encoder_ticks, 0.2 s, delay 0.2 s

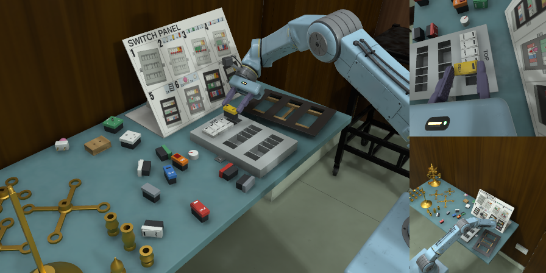R joints 11 61 -12 64 28 106 16, 693 -27 903, 0 82 -57, 100 0 -1, 43. Torso joints 485. Camera 52 750 1475, 57 -60 -57, -73 -69 0
2168,2740,1910,2778,2365,3260,2235,43,485

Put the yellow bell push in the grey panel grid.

2169,2761,1913,2777,2372,3241,2222,33,485
